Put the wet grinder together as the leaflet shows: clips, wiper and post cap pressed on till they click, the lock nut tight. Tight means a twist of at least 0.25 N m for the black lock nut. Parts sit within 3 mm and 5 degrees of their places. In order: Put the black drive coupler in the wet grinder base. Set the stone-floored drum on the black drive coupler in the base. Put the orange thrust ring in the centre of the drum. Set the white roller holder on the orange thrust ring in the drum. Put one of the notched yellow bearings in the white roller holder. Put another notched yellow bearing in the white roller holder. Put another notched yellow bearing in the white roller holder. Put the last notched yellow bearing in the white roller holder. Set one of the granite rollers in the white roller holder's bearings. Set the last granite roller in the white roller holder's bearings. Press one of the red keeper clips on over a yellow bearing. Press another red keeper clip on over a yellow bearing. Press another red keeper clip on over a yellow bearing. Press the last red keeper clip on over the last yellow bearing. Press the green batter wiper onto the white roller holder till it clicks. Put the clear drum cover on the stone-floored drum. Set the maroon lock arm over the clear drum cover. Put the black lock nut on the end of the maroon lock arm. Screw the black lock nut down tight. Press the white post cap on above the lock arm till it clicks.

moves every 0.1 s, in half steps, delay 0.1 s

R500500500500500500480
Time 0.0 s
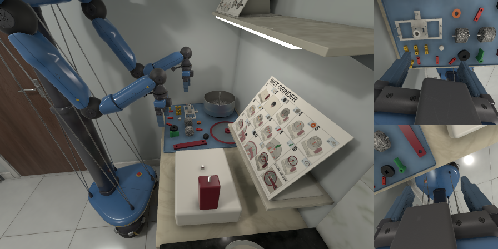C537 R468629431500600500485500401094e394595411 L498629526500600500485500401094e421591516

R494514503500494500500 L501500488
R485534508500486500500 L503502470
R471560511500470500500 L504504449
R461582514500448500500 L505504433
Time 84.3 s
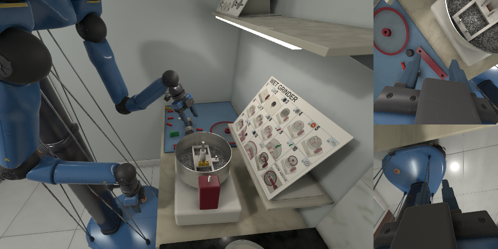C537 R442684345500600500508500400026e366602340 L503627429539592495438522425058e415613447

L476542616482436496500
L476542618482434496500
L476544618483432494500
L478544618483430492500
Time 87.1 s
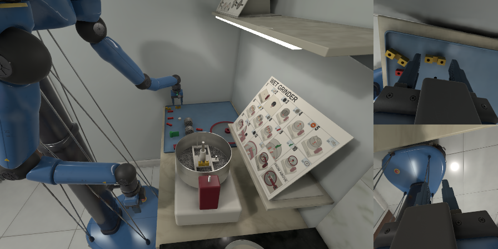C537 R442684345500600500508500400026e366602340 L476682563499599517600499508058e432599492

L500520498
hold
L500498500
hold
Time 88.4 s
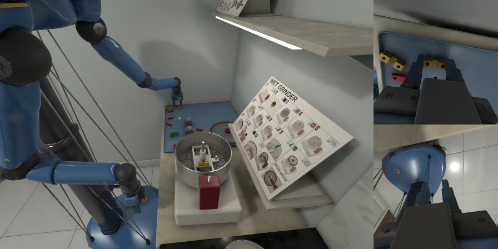C537 R442684345500600500508500400026e366602340 L477685563499598517600500508046e434597493

L536450454504512498500
L550448433507520495500
L560452419513530489500
L565454409520536484500
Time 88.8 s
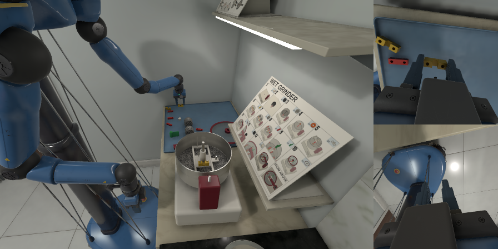C537 R442684346500600500508500400026e366602340 L483677556502598519600498501046e431603483

L564456403520542482500
L560458400518546484500
L558458398513552491500
L557458396508558499500
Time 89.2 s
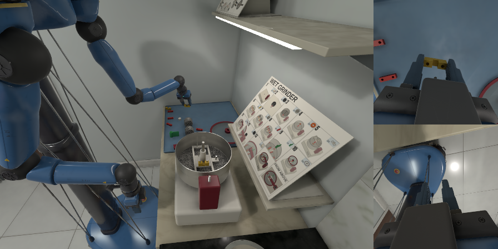C537 R442684345500600500508500400026e366602340 L498665533522593530594489467046e422611466

L553458394505562505500
L549458391507564505500
L543458388507568505500
L540456386507572505500
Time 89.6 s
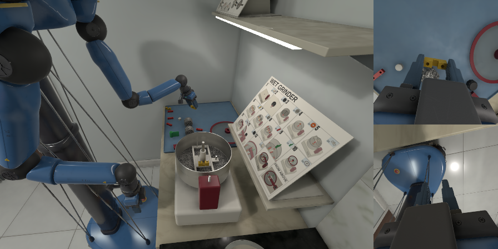C537 R442684345500600500508500400026e366602340 L510656509533591524569493428046e420612459

L536456385510574503500
L532456383510574503500
L528456382510576503500
L524456382510578503500
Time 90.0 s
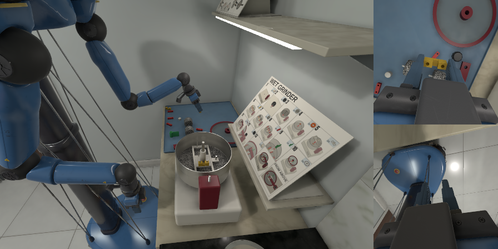C537 R442684345500600500508500400026e366602340 L518646484540591510521502402046e420612456

L518458381510576503500
L514458381510574501500
L510456380510574501500
L506454382510572501500
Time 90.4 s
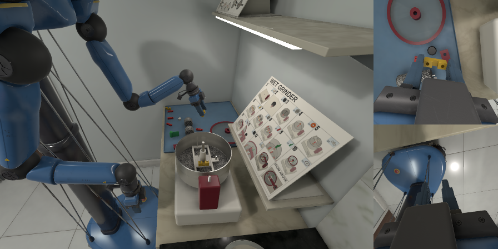C537 R442684345500600500508500400026e366602340 L522636458539592495464510407046e425611453

L502456381510568499500
L498456381508566499500
L492460380506562499500
L488468380506558499500
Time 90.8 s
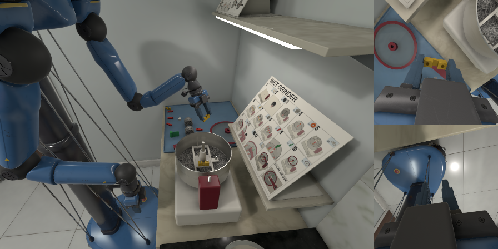C537 R442684345500600500508500400026e366602340 L522628435534593484426516435046e432609448

L484480379506552499500
L480492379504546500500
L475508384502540500500
L476522396502532502500
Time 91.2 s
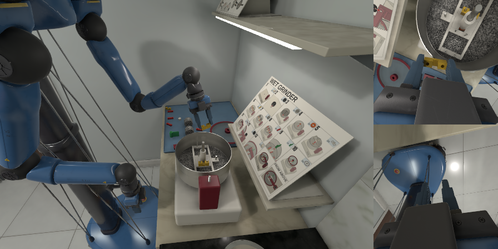C537 R442684345500600500508500400026e366602340 L519622404525594475405519476046e438606440

L480538427506520515500
L487548456513510526500
L495552477513506528500
L497548490512502522500
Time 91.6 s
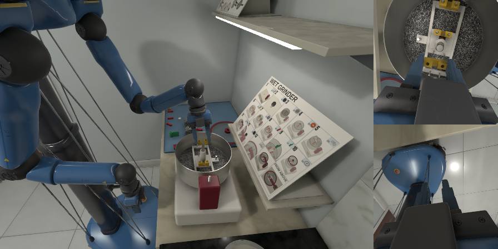C537 R442684345500600500508500400026e366602340 L514628388514596476401512493046e441603432

L498528498507500511500
hold
L498498502500500500500
hold
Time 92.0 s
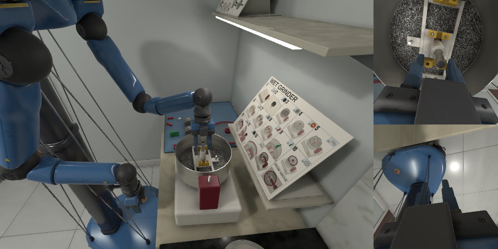C537 R443684345500600500508500400026e366602340 L514636386500598483400499495046e445601430

L500500500
L502506498
L502514496500498500500
L500516498
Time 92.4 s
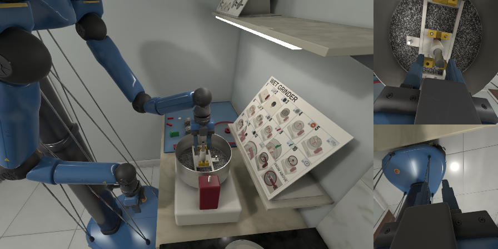C537 R442684345500600500508500400026e366602340 L514637386500599483400499495046e445601430

L498518500
L498526502
L500530500
L500526500
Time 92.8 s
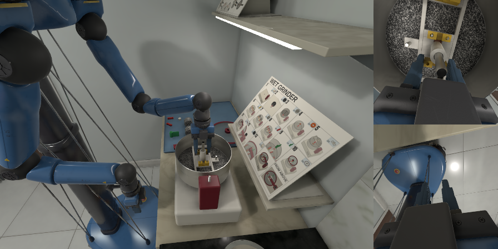C537 R442684345500600500508500400026e366602340 L514641385500599483400499494046e444602430

L500518500
L500510500
hold
hold
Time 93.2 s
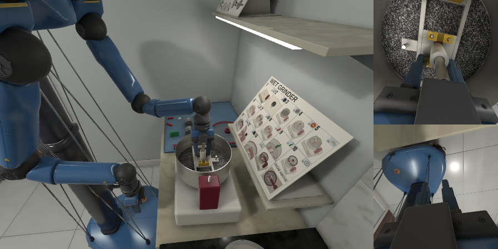C537 R442684345500600500508500400026e366602340 L514645385501598482400500494046e443602431

hold
L500506502502500502510
L500506502502500502509
hold
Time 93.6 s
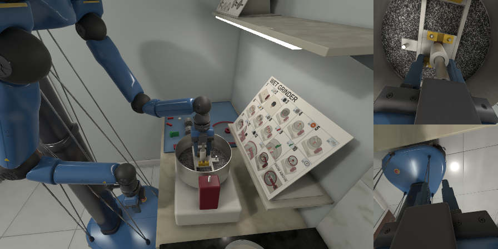C537 R442684345500600500508500400026e366602340 L514645385501598482400500494046e443602431

hold
hold
hold
hold
hold
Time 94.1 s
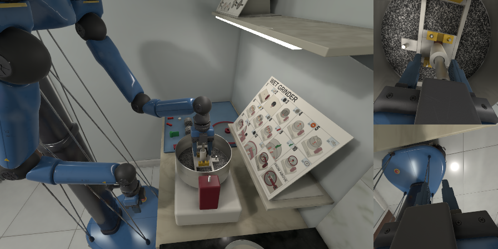C537 R442684345500600500508500400026e366602340 L514645385500598482400499494055e443602431

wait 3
L502482504502498500503
L503458512
L508436531500494500500
L512426556498490496500
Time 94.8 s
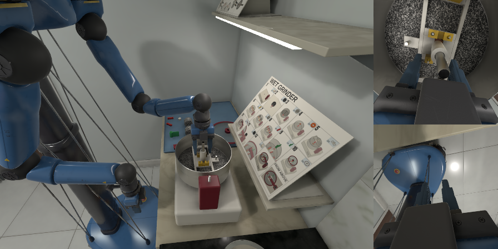C537 R442684345500600500508500400026e366602340 L514641387501599483400500494055e444602431

L515432580494484483500
L516448599489478473500
L515468613489470473500
L512488618494464481500
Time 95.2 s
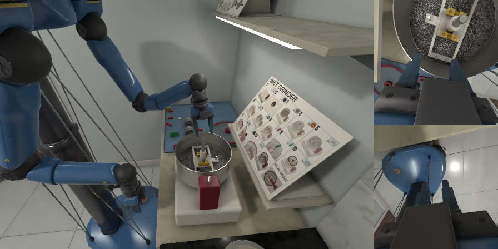C537 R442684345500600500508500400026e366602340 L518626403515597479402511481058e441605438

L508510620497460490500
L504526619498456498500
L500534617500454502500
L496536616500450502500
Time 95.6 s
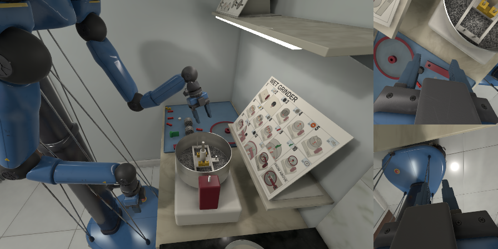C537 R442684346500600500508500400026e366602340 L519627430530594482414518452058e432609448

L490538618498446504500
L484540617496444504500
L480540616496442502500
L474540614496440502500
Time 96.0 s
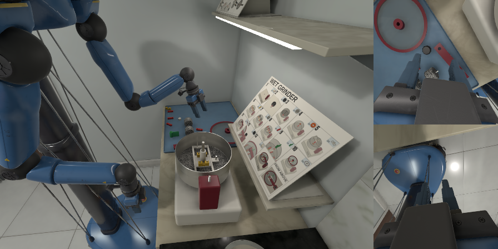C537 R442684345500600500508500400026e366602340 L518636456532594492440514422058e425611453

L470538613496438503500
L466538613496436503500
L463538610494436501500
L457538608494438501500
